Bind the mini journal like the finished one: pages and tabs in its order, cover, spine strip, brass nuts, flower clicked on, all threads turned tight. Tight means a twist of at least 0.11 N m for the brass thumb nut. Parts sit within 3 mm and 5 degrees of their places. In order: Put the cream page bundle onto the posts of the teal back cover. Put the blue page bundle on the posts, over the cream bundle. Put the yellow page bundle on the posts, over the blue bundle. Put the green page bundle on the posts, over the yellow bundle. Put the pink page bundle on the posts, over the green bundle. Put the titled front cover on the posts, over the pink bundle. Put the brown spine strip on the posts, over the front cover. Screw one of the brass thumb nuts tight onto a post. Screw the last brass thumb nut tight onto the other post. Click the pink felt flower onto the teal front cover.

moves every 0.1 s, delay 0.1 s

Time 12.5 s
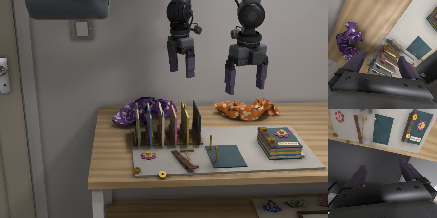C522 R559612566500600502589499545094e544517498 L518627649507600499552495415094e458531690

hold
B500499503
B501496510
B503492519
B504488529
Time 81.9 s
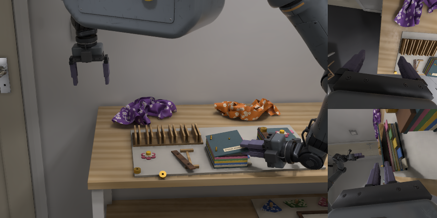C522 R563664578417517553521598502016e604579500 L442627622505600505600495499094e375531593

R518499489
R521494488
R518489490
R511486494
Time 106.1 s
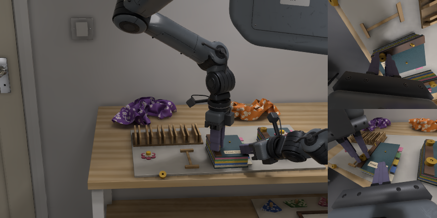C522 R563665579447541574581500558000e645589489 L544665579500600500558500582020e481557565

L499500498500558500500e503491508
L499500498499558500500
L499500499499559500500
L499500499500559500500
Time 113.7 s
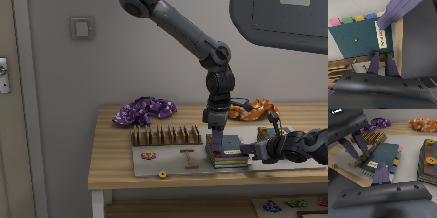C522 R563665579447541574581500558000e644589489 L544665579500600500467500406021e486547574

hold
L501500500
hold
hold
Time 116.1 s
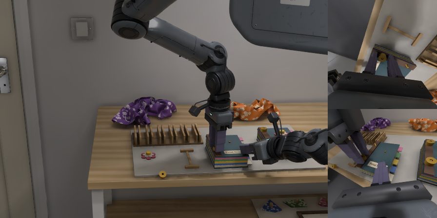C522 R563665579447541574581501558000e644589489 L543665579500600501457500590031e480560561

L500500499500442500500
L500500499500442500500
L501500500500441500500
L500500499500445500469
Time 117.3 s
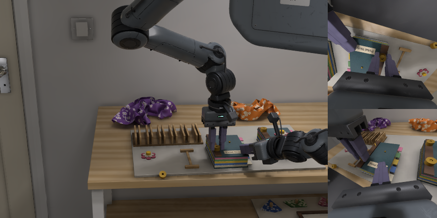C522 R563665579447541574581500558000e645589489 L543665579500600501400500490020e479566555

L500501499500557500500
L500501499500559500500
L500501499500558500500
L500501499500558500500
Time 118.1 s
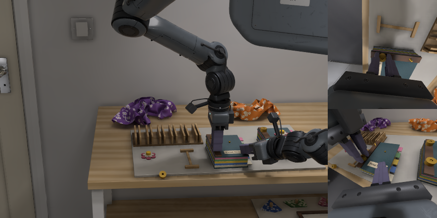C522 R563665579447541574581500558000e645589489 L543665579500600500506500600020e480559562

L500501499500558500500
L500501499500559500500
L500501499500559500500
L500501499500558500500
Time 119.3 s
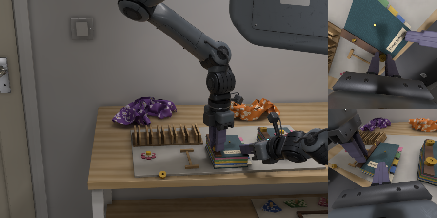C522 R563665579447541574581500558000e644589489 L543665579500600500540500408020e485550571

L500501499499559500500
L500501499500554500511
L500501499500534500500
L500501499499512500500
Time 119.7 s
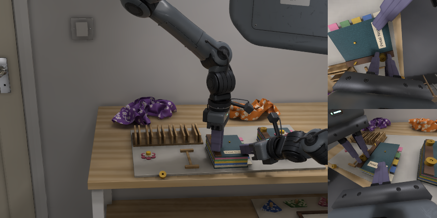C522 R563665579447541574581500558000e644589489 L543665579500600500461500408020e486548574

hold
L500500500500500500500
hold
hold
L500500499500475500500
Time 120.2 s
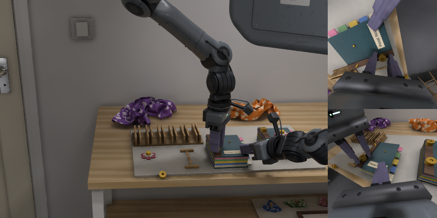C522 R563665579447541574581501558000e644589489 L543666579499600500457500410031e487548574

L500500499500450500500
L500501499501442500500e495504495
L500501500501442500500
L501500500500442499500
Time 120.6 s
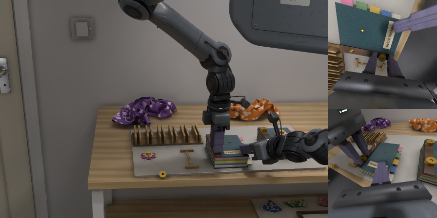C522 R563665579447541574581501558000e644589489 L543666579500600500525500403031e485549572

L500500499500442500500
L499500499500441500500
L500500499500441500500
L500500499500442500500
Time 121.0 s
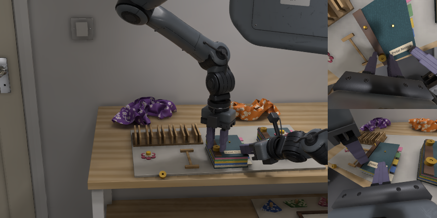C522 R563665579447541574581501558000e644589489 L543666579500600500591500459031e483552569

L501501500500442500500
L500501500500442500500e499505496
R501505498 L500500499500442501500
L500500499500441501500
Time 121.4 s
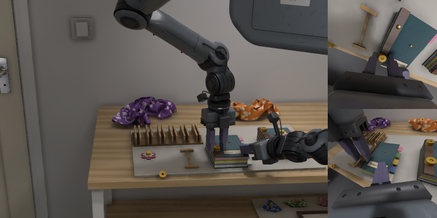C522 R563665579447541574581501558000e645589489 L543666579500600500590500544031e482555567

R502505498 L500501499500441500500
L500500499500442500500
L500500499500442500500
L500501499500442500500
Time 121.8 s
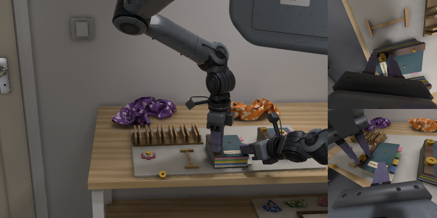C522 R563665579447541574581500558000e645589489 L543665579500600500522500598031e481558564

L500501500500442500500
L500500500500441500500e499505495
L500500499500442500500
L501500499500442500500
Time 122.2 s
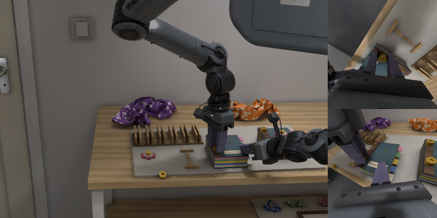C522 R563665579447541574581501558000e645589489 L543666579500600500438500579031e480561561

L501500499500441500500
L500500500500442500500
L499500500500446500469
L500501499500466500500
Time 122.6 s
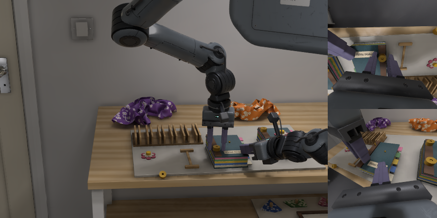C522 R563665579447541574581500558000e645589489 L543666579500600500400500503031e479565557

L501501499500488500500
hold
hold
hold
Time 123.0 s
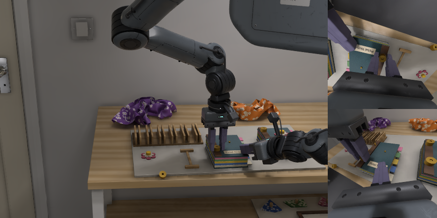C522 R563665579447541574581500558000e645589489 L543666579500600500402500482021e479566555

L500500499500504500500
L500500499500525500500
L500500499500547500500e501491510
L500500499500557500500
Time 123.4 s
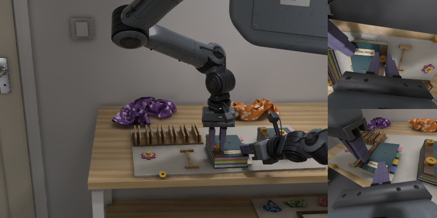C522 R563665579447541574581500558000e645589489 L543666579500600500400500509021e479565556

L500500499500558500500
L500500499500558500500
L500500499500558500500
L500500499500558500500
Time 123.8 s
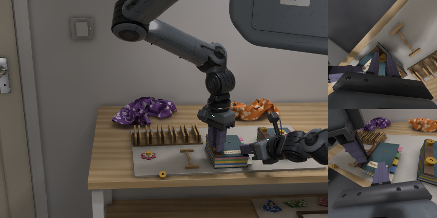C522 R563665579447541574581500558000e645589489 L543666579500600500443500582021e480562560

L500500499500559500500
L500500499500559500500
L500500499500558500500e503491509
L500500499500558500500
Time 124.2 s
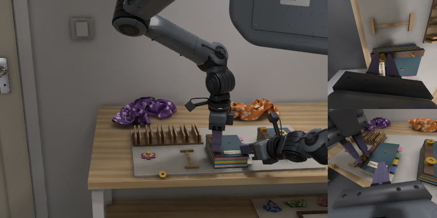C522 R563665579447541574581500558000e645589489 L543666579500600500528500596021e481559563

L500500499500558500500
L500500499500559500500
L500500499500559500500
L500500499500558500500
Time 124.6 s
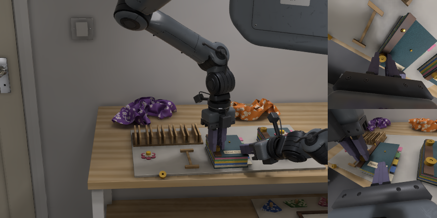C522 R563665579447541574581500558000e645589489 L543666580500600500592500538021e482555566

L500500498500558500500
L500500498500558500500
L500500499500559500500e504491508
L500500499500559500500
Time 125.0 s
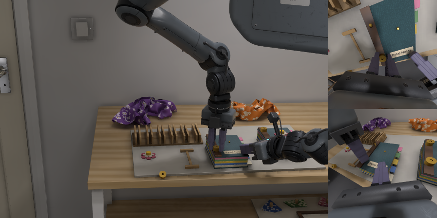C522 R563665579447541574581500558000e645589489 L543666580500600501588500453021e483553569

L499500499500558500500
L499500499500558500500
L499500499500558500500
L499500499500558500500
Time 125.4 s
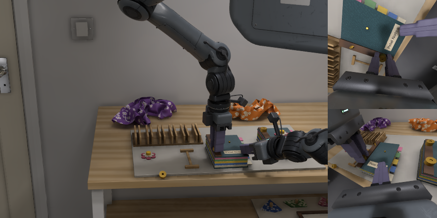C522 R563665579447541574581500558000e644589489 L544666579501600500519500402021e485550572

L499500499500554501510
L499500499500534501500
L499500499500512500500
hold
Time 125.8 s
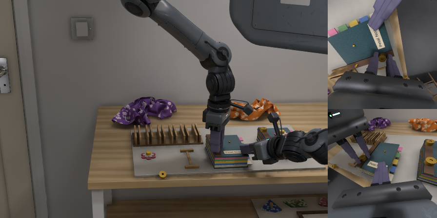C522 R563665579447541574581500558000e644589489 L543666579500600500457500410031e486548574

L501500500
hold
hold
hold
L500500500500475500500
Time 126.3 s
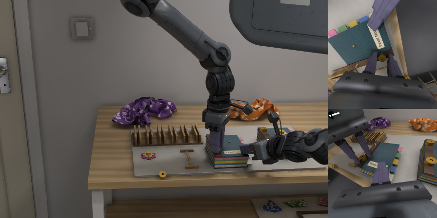C522 R563665579447541574581501558000e644589489 L543666579500600500457500410031e486548574

L500500500500451500500e498504497
L500501499499442500500
R502506499 L500500499499442500500
L500500500500442501500
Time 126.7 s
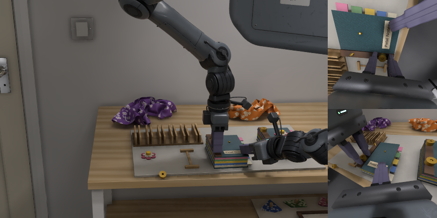C522 R563665579447541574581501558000e645589489 L543666579500600500514500401031e485549572

L500500500500442501500
L501501499500441500500
L500501500500441500500
L499500500500442500500
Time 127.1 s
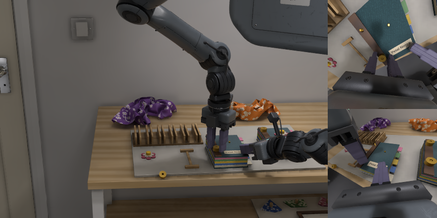C522 R563665579447541574581501558000e644589489 L544666579500600500586500449031e484552569

R502505498 L500500499500442500500e497504495
L500500499500442500500
L501500500500442500500
L500501499500441501500
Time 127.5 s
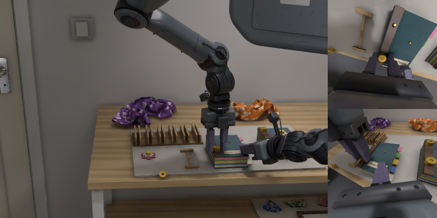C522 R563665579447541574581501558000e644589489 L543666580501600500594499534031e482555567

R501505498 L500501499500441501500
L500500499500442500500
L500500499500442500500
L500500499500442500500e499505495
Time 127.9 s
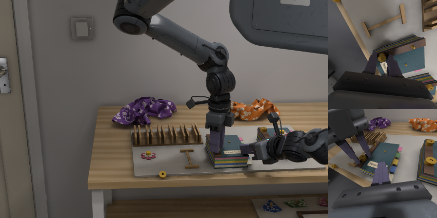C522 R563665579447541574581500558000e644589489 L543666580500600500533500594031e481558563

L500500499500442500500
L500500500500441500500
L500501499500441500500
L500501499500442500500
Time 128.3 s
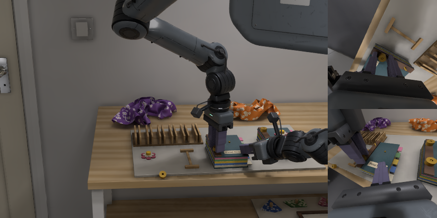C522 R563665579447541574581501558000e644589489 L543666580500600500447500585031e480561561

L500500499500442500500
L500500500500442500500e500507494
L500500500500446500469
L500500500500466500500
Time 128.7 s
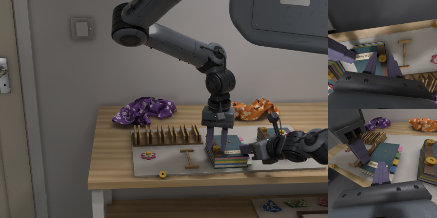C522 R563665579447541574581501558000e645589489 L543666579500600500401500513031e480564557

L500501498500488500500
hold
hold
hold
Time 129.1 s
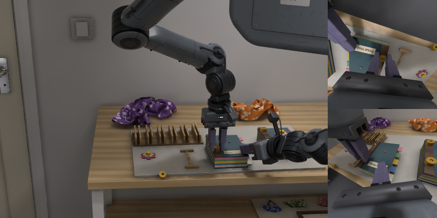C522 R563665579447541574581500558000e645589489 L543666579500600500402500482021e479566556

L500500500499504500500
L500500500499525500500
L500500500500547500500
L500500500501556500500
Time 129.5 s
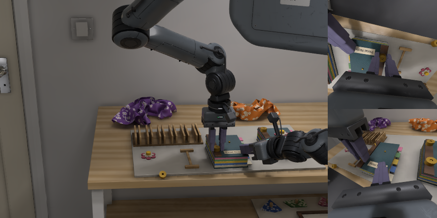C522 R563665579447541574581500558000e645589489 L543666579500600500400500499020e480565556

L500500500500558500500
L500500500500558500500
L500500500500558500500e501490510
L500500500500558500500
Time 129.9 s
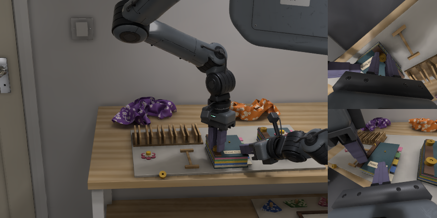C522 R563665579447541574581500558000e645589489 L543666579500600500435500576020e480562560

L500500500500559500500
L500500500500559500500
L500500500500558500500
L500500500500558500500
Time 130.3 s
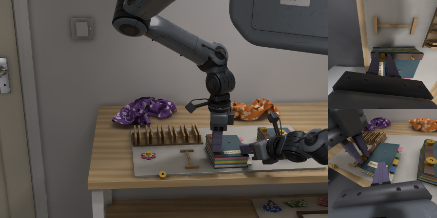C522 R563665579447541574581500558000e645589489 L543666579500600500518500598020e481558563

L500500500500559500500
L500500500500559500500
L500500500500558500500e503491508
L500500500500558500500
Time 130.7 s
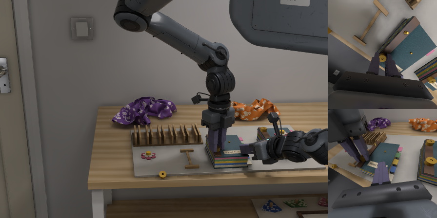C522 R563665579447541574581500558000e645589489 L543666579500600500587500548020e482556566

L500500500500559500500
L500500500500559499500
L500500500500558499500
L500499499500558500500
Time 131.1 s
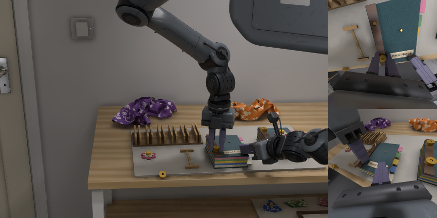C522 R563665579447541574581501558000e644589489 L543666579500600500593500463020e483553569

L500499499500558500500
L500500500500559500500
L500499500500559500500e505491509
L500499500500559500500
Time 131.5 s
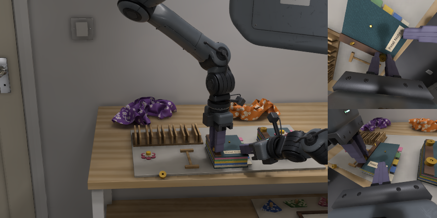C522 R563665579447541574581501558000e644589489 L543666579500600500530500405020e485550571

L500499500500555500511
L500499500500534500500
L500499499500512500500
hold
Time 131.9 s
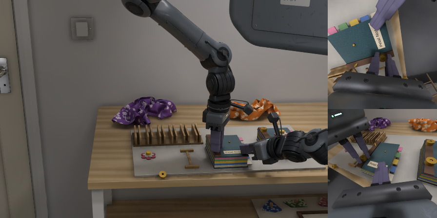C522 R563665579447541574581500558000e645589489 L543666579500600500459500409020e487547574

hold
L500500500
hold
hold
hold
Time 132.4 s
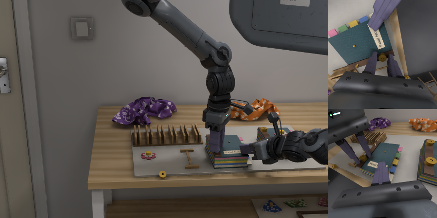C522 R563665579447541574581500558000e645589489 L543666580500600500457500410031e487547574

L500501499500475500500
L500501499500451500500
L499501498500443500500
L500500499500442500500
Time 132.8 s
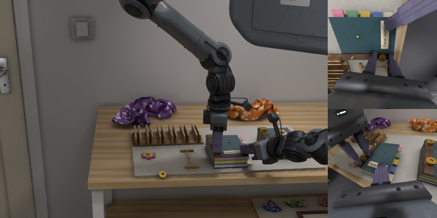C522 R563665579447541574581500558000e645589489 L543666579500600500503500400031e486549573

L500500499500441500500
L500500499500441500500
L500501499500442500500e497504495
L500501500500442500500
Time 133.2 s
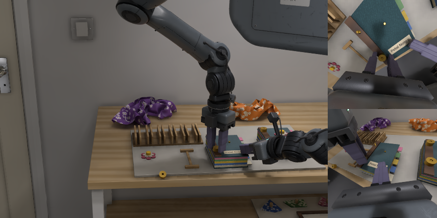C522 R563665579447541574581501558000e645589489 L543666579500600500580500439031e484552570

L500500500500442500500
L500500499500441500500
L500500499500442500500
L500500499500442500500
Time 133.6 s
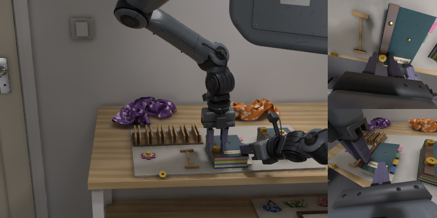C522 R563665579447541574581501558000e644589489 L543666579501600500597499523031e482554567

L500500499500441501500
L501501499500442500500e500506496
L501501500500442500500
L499500500500442500500
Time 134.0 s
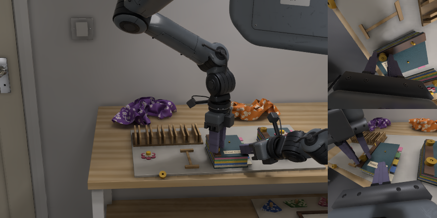C522 R563665579447541574581501558000e645589489 L543666579500600501543499590031e481557565

L500500499500442500500
L500500499500441500500
L500500500500441500500
L500500499500442500500
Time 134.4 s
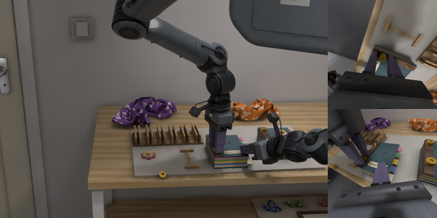C522 R563665579447541574581500558000e645589489 L543666579500600500457499590031e480560561

L500501499500442500500e500506494
L501501499500442500500
L501500500500442500500
L500500499499445500469
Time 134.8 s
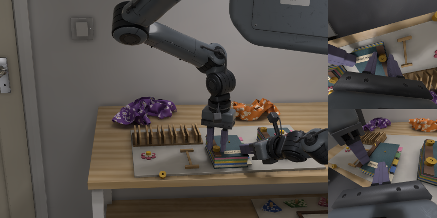C522 R563665579447541574581500558000e645589489 L543666579500600500403500524031e480564558

L499500499500466500500
L500500499500489500500
hold
L500501500500500500500
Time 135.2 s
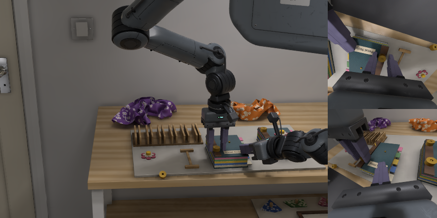C522 R563665579447541574581501558000e645589489 L543666579500600500401500483030e480566555

hold
L500501500500504500500
L500501500500525500500
L500501499500547500500
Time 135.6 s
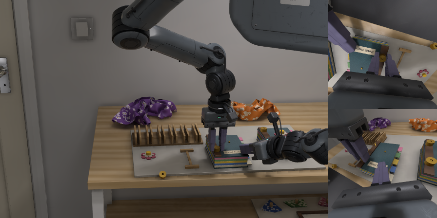C522 R563665579447541574581501558000e645589489 L543666579500600500401500490021e480566556

L500501499500557500500
L500500499500558500500
L500500499500558500500e501490511
L500500499500559500500
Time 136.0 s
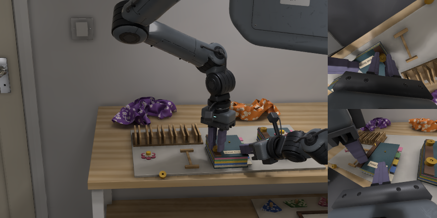C522 R563665579447541574581500558000e644589489 L543666579500600500426500568020e480563559

L501500499500559500500
L501500499500559500500
L501500499500559500500
L501500499500559500500
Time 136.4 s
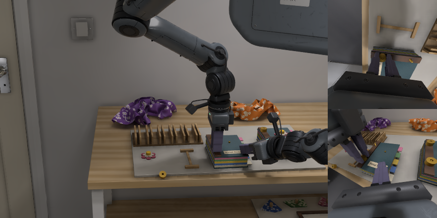C522 R563665579447541574581500558000e645589489 L543666579500600501506499600020e480559563

L501500499500559500500
L500500498500559500500
L499500499500559500500e503490509
L499500499500559500500
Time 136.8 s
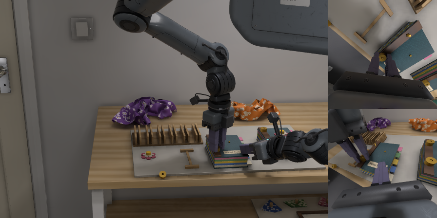C522 R563665579447541574581500558000e645589489 L543666579500600501581499558021e481557565

L500500499500559500500
L500500499500559500500
L500500500500559500500
L500500500500560500500
